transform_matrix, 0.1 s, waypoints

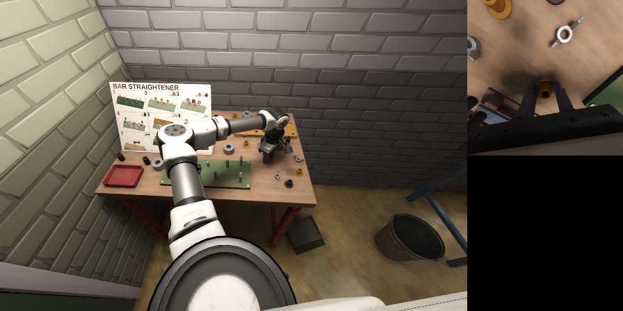R 729 -233 15, 0 0 -100, -64 77 0, 35. Base. Camera 247 -10 628, 64 -9 -76, -13 -99 0
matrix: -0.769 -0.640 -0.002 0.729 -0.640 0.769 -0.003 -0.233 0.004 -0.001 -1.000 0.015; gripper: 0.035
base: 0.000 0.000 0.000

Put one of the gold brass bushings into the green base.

matrix: -0.771 -0.637 0.000 0.729 -0.637 0.771 0.004 -0.233 -0.003 0.003 -1.000 0.015; gripper: 0.042
